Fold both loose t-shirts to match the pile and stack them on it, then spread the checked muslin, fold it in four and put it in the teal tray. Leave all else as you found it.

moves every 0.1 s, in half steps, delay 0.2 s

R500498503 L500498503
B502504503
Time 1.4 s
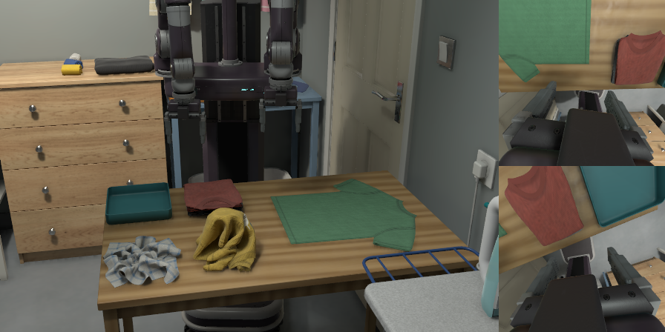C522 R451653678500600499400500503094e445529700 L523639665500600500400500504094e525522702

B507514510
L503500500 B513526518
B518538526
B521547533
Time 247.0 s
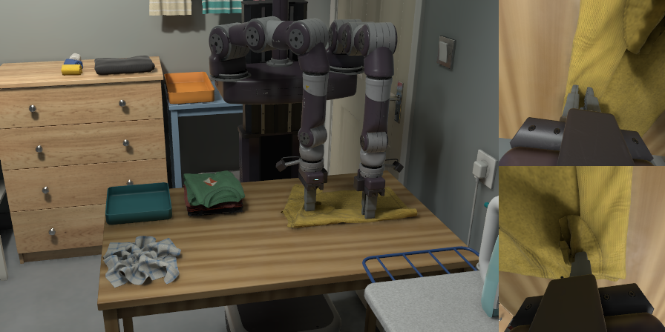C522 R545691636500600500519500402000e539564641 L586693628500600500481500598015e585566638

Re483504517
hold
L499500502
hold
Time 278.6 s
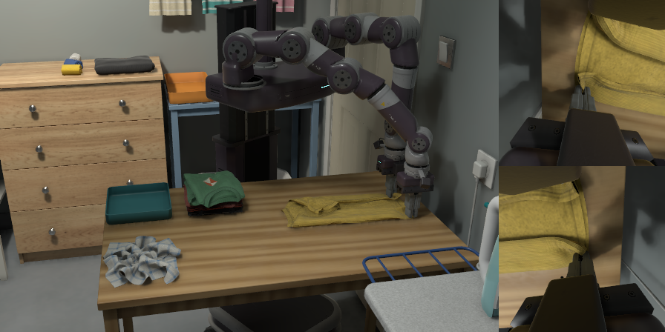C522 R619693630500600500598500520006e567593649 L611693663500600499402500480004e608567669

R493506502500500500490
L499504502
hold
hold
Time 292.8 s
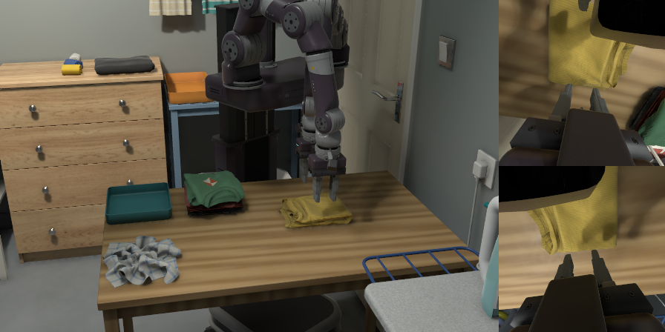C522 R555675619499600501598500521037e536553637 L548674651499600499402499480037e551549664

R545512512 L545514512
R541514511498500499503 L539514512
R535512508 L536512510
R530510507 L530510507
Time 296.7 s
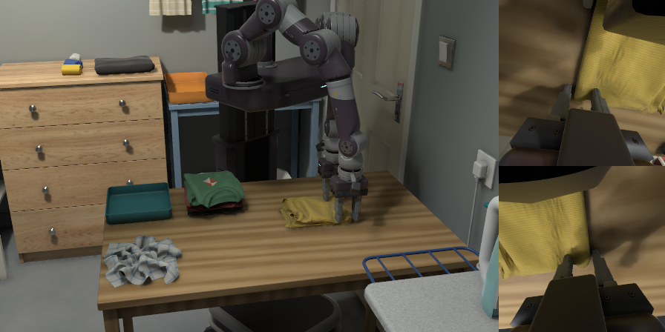C522 R570692622500600500598500520040e547571638 L564692655500600500402500478040e564565659

R500506503 L499504504
L499506504
hold
R500504503
L499506504
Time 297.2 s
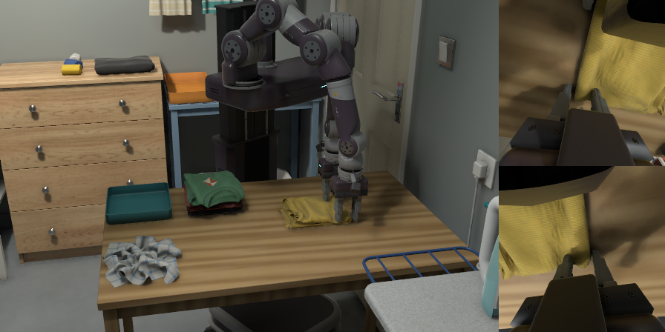C522 R570692622499600500598501520040e547571638 L564692655500600500402500478040e564565659

hold
hold
hold
hold
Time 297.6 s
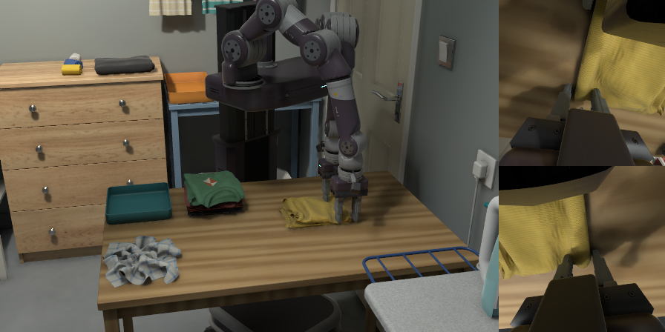C522 R570692622499600500598501520040e547571638 L564692655500600500402500479040e564565658

R497504503500500500495 L497506503501500498495
R493504502 L495506503
R493504502500498497494 L490506502501500498495
R495506503 L492506504
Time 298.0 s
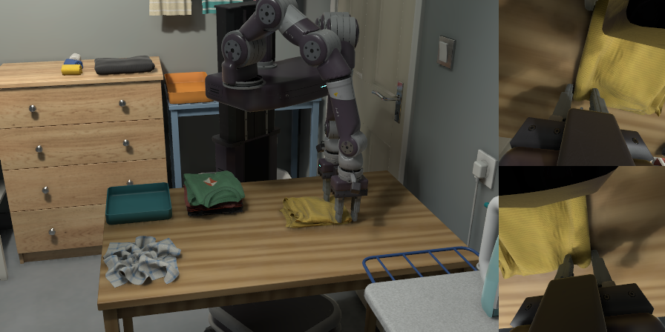C522 R570692622499600500598501520035e547571638 L564692655500600500402500478035e564565658

R495506503500500500493 L493506505500500500494
R493506502 L493506505
R495506503501500498496 L493506505501502498496
R495506503
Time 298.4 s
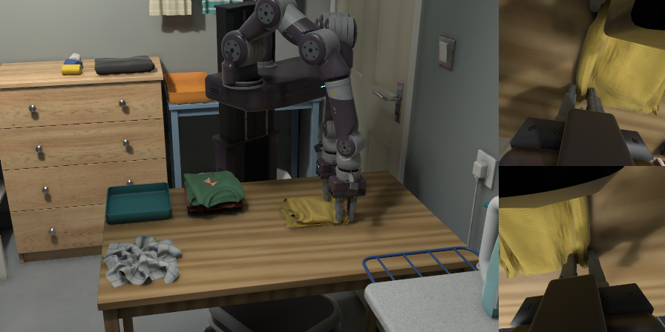C522 R569692622499600500598501520024e547571638 L563692654500600499402500478024e563565659

R493506502500500500494 L495506503500500500494
L495506503
R495506503500500500494 L495506503503500500495
R493506502 L493504502
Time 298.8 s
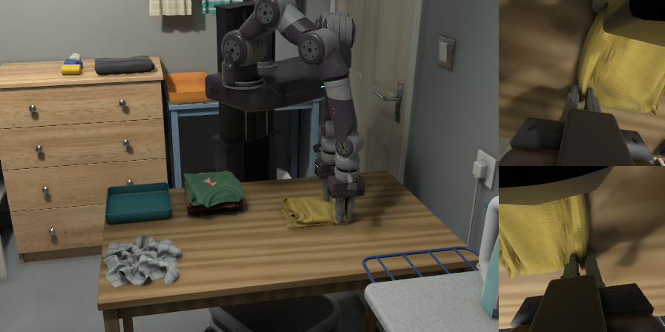C522 R568692622499600501598500520017e546571637 L562692654500600499402500478016e562565659

R493506502500500500493 L495506503500502500494
R495506503500500500493 L495506503500500500494
R495506503500500500495
hold
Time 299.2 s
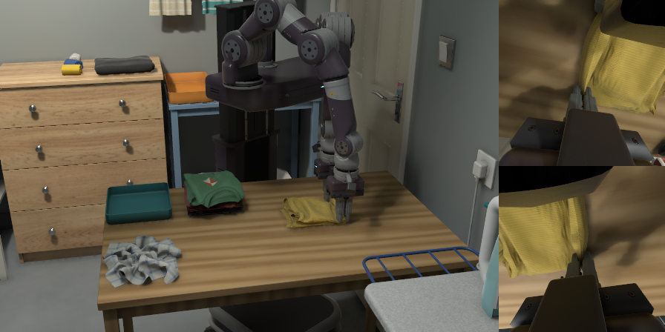C522 R567692621500600500598500520009e546571637 L561692654500600499402500479008e561565659

hold
L499504504
hold
L497506503
hold
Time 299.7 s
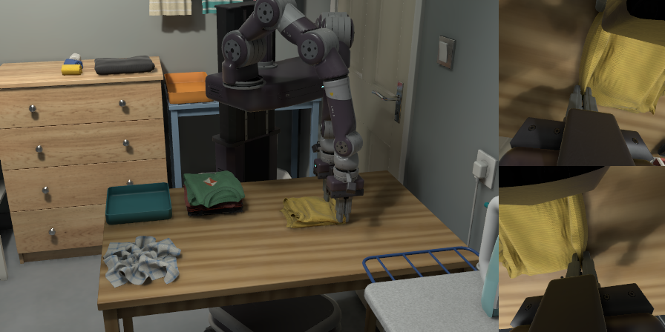C522 R567692621500600500598500520008e546570637 L561692654500600500402500478008e561565659

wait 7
L499504504
hold
hold
L499506504
hold
hold
hold
hold
hold
hold
R496508505
hold
hold
R495506503
hold
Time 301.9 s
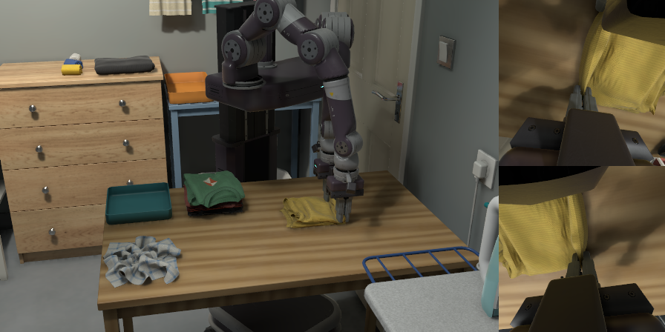C522 R567692621500600500598500520008e546570637 L561692654500600500402500478008e561565659

hold
hold
hold
hold
R496508505
hold
R495506503 L497504503
hold
hold
L499506504
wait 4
R496508505
hold
R496506505
hold
hold
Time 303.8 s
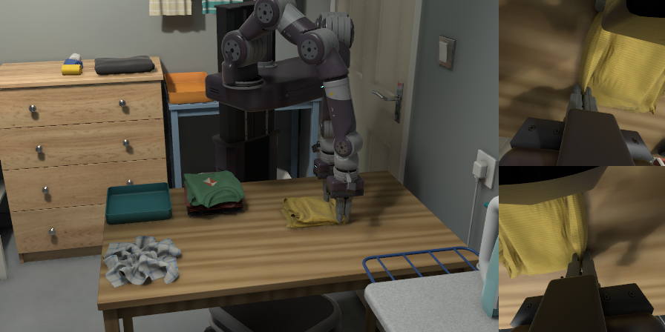C522 R567692621500600500598500520008e546570637 L561692654500600500402500478008e561565659

hold
hold
hold
L499504504
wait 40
R495506503500496500500 L497504503497502500500
L497502503494502500500
R495502503 L499498504490502499500
R493498502 L497494503486500501500
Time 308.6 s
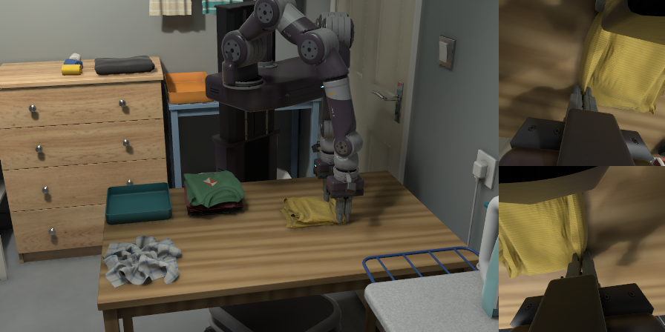C522 R567692621500600500598500521008e546570637 L561692654500600498402500479008e561565659

R499498502500500500500 L499498502500500500500
hold
hold
hold
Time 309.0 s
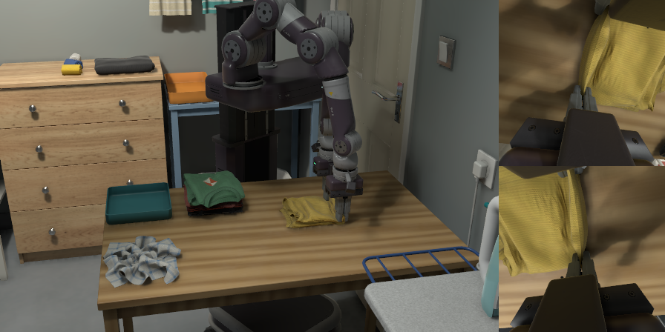C522 R567691621500600500598500522008e545570637 L561691654500600493402499479008e561565659

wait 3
L500500503492500501500
L500498503485500503500
L500496500482500503500
L499496502480500502500
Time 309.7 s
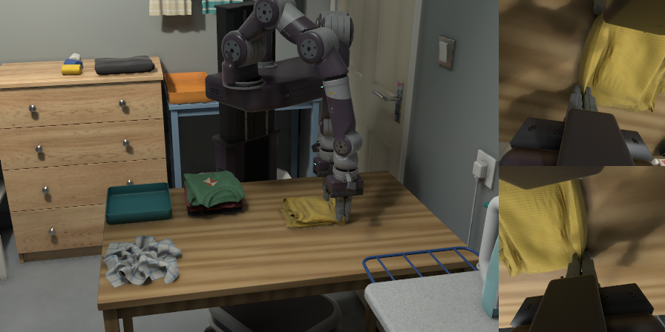C522 R567691621500600501598500522008e545570637 L561691654500600492402498479008e561565659

L500496503482500500500
L500496503482500500500
L499496502483500501500
L499496502489500501500
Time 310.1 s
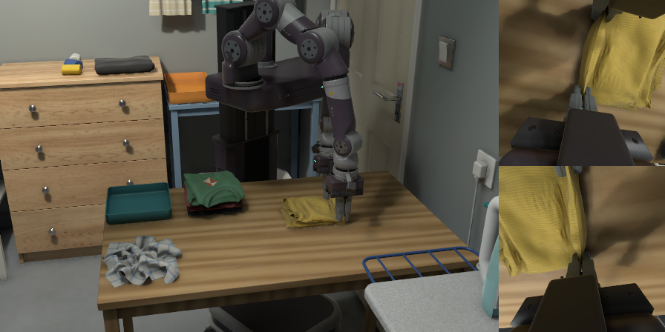C522 R567691621500600501598500522008e545570637 L561691654498598478402494480008e561566659

L500498503494500500500
L502498501497500500500
hold
hold
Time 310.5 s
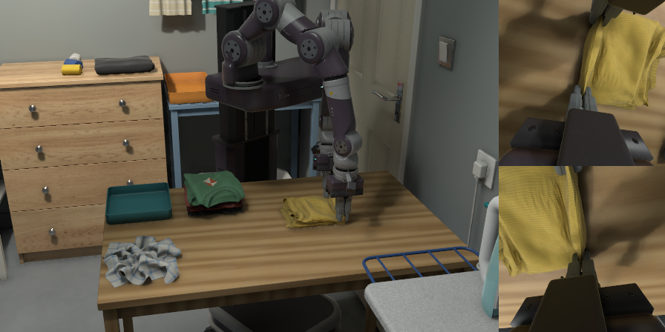C522 R567691621500600501598500522008e545570637 L561690654498595470402491481008e561567659

R499494502 L497494500
R497488500498502499500 L497488500
R494480498 L494482500
R493472496 L493476499503502500500
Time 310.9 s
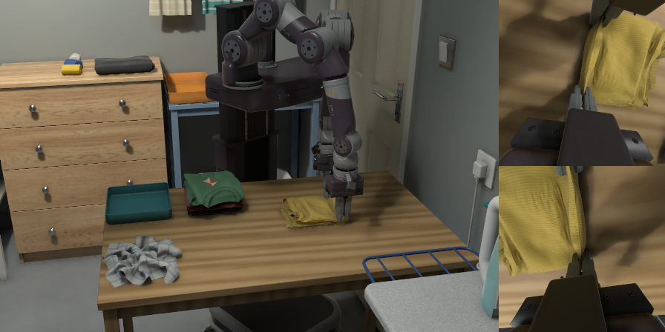C522 R567691621500600501598500522008e545569637 L561690654498595469402491481008e561567659

R490466497499502502500 L494468498
R490460497499504502500 L493464496503504500500
R491456495500506500500 L494460498504506498500
R490452494500506500500 L495456496504506498500
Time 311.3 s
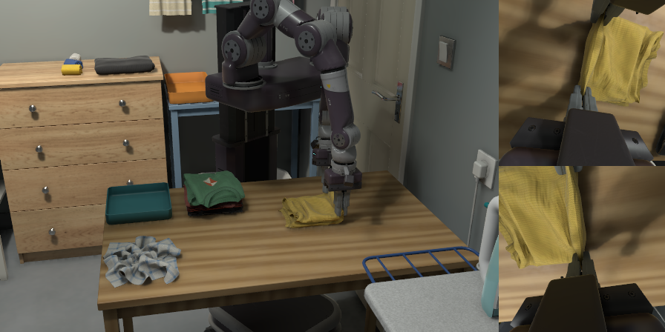C522 R565685620501600500598500520007e543564637 L559684653497596471402492481008e560561660

R490448494500506500500 L498452496504506498500
R492446494502508501500 L501448496504506498500
R494446492500508503500 L502446494505508497500
R494444492499510502500 L505446494505508497500
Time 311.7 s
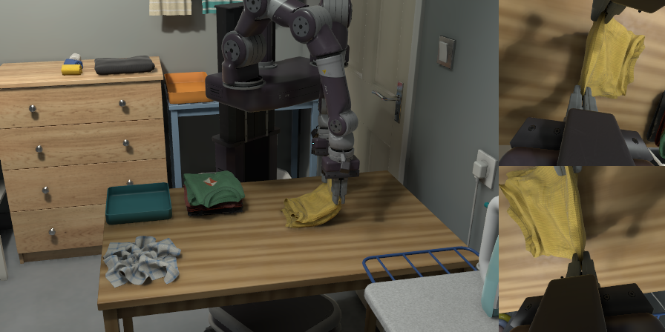C522 R563675619501600499599499516007e540554638 L558675652497596474401493486008e559550663

R492444494500512500500 L508446494505510497500
R494446492500512500500 L508446494507512495500
R496448492502512501500 L509448495507512495500
R498450493502514501500 L512450495505514497500
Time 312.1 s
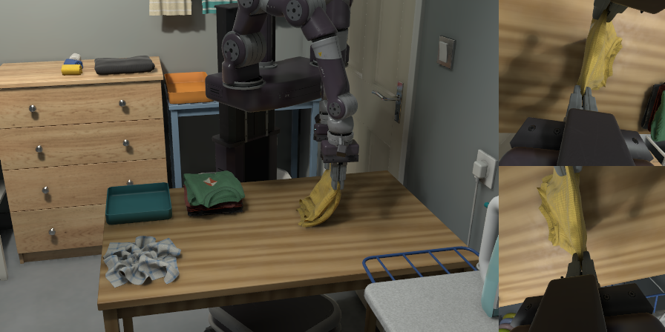C522 R562663617501600499600499508007e535545640 L560663650498597477400496492008e561538669

R501452496499516502500 L516452493505516497500
R503452497499518502500 L519454493507516495500
R507454498500520500500 L526454493507520495500
R511454499500522500500 L536454494507522495500
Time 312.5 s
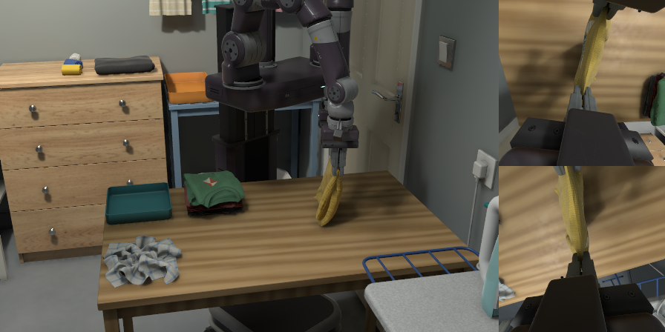C522 R561652615501600500600499497007e532537642 L562652648499598482400499503007e564527675

R516456500500524500500 L545456493507524495500
R519458503500526500500 L549458494507526495500
R522460502500528500500 L552460494507526495500
R520464504502528501500 L552464497507526495500
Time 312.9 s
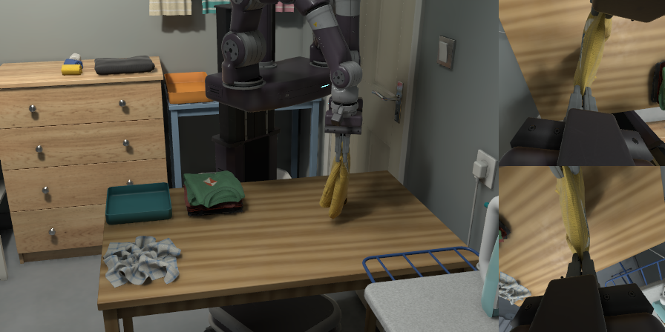C522 R563642614501600500598499481007e530531644 L570642646500599487402502520007e569521681

R522466505500526500500 L554468495505526497500
R522470505500526500500 L551472496505526497500
R523474506500524500500 L548476496505524497500
R523478506500524500500 L548478496505524497500
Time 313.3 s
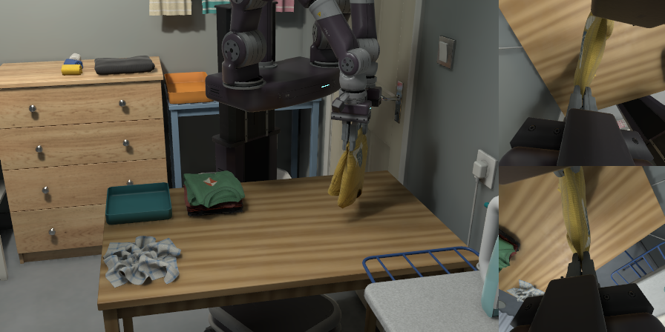C522 R568634615501600500592499461007e530528647 L582633645500600492408504539007e576517686

R524480509500524500500 L547480497504522498500
R525482511500522500500 L545480496504522498500
R525484511500520500500 L544482498504520498500
R524484509500520500500 L541486498503518500500
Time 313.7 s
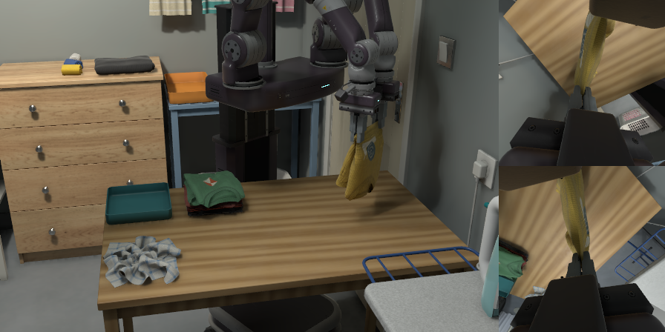C522 R574629616500600500583499444007e531526648 L593629643501600496417503556007e581517687

R521488512500518500500 L538490498503518500500
R519490511500516500500 L533492499503516500500
R518492510500512500500 L527492499503514500500
R514494509500510500500 L524494499501510498500
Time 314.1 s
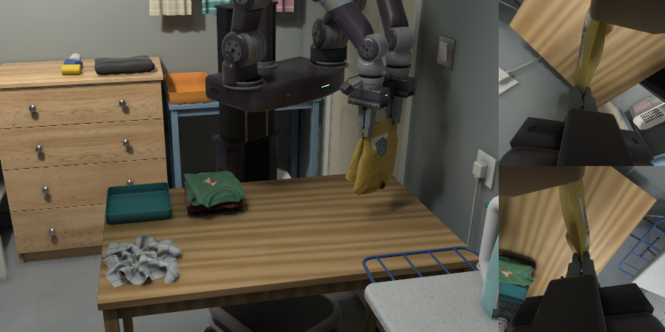C522 R579626618500600500574500432007e533526649 L602626642500600498426501568007e585517688

R510496506498510499500 L518496500500508500500
R507498504 L512498502500506500500
R503498503500502500500 L504498501
hold
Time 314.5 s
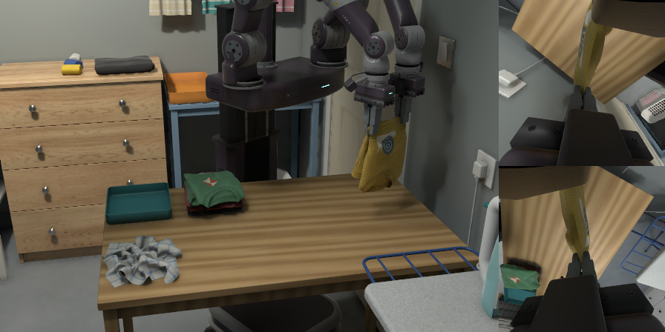C522 R583625620500600500568499426007e535527650 L608625642500600500432500574007e588519688

R497498503 L499498502
hold
hold
hold
hold
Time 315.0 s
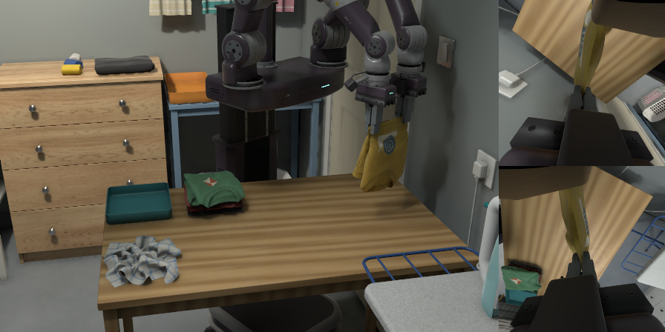C522 R583624620500600500567500426007e535527650 L609624642500600499433500574007e589519688

R499498502500502500500 B497498497
B491493489
B482486478
B473479468
B465474459
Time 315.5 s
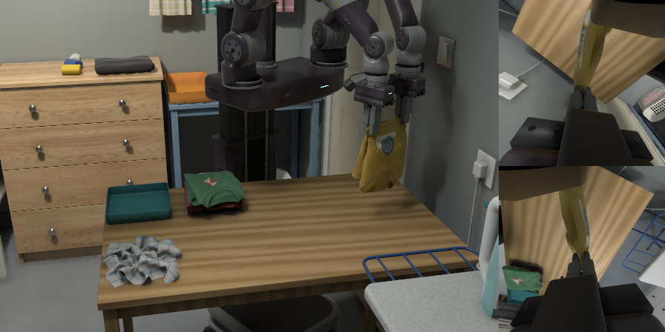C522 R581625619500600500566500424007e532527650 L607625641499600499434500575007e586519687

B458469451
B453466445
B450464441
B449463439
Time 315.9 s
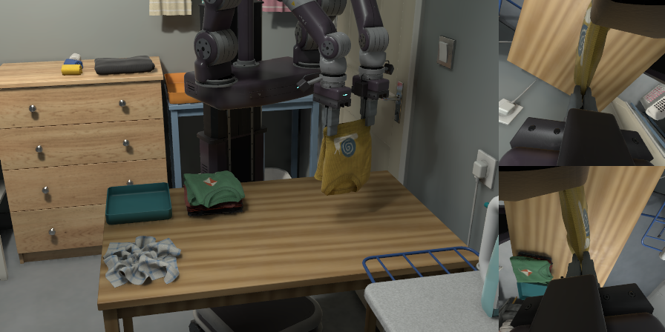C522 R549625617500600500556500417007e505526654 L577624635500600499444500583007e563518684

B449463439
B450465442
B454467446
B459470452
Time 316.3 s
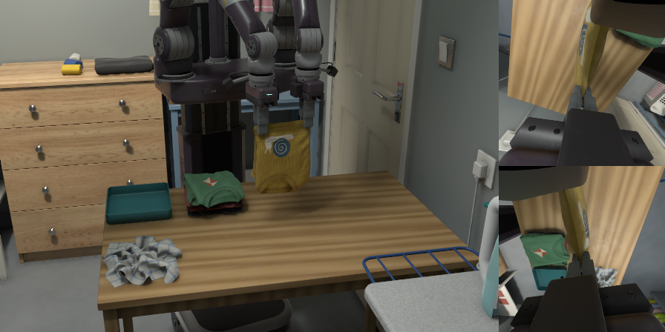C522 R503624621500600500539500408007e467527665 L534624634500600500460500592007e530519684

B466475460
R506500500 B474481469
B483487479
B492494490
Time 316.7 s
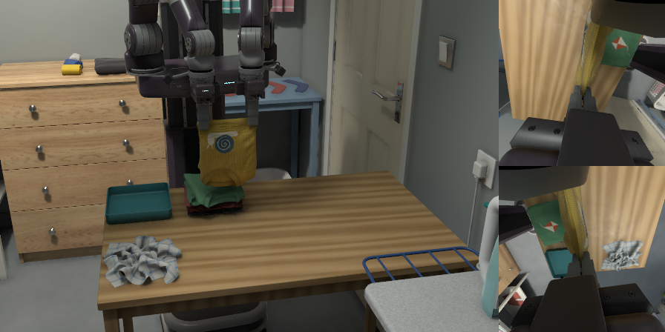C522 R466624631501600500525499403007e438527679 L498624639500600499475501597007e503519688

hold
hold
hold
hold
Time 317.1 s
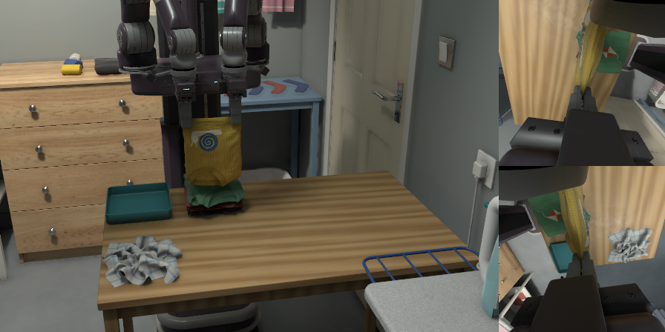C522 R457624634500600499521499402007e431527684 L490624641500600499479501598007e496519690

hold
hold
hold
hold
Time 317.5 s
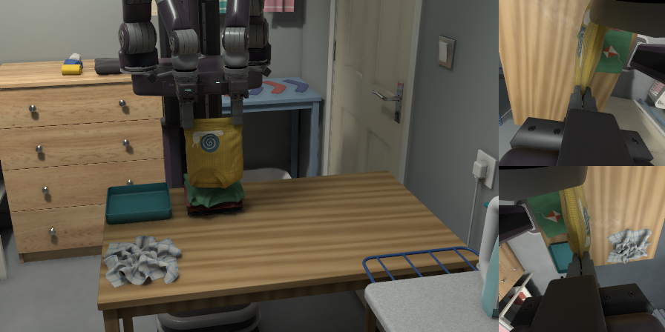C522 R458624634500600500521500402007e431527684 L491624641500600500479500598007e496519691

hold
hold
hold
hold
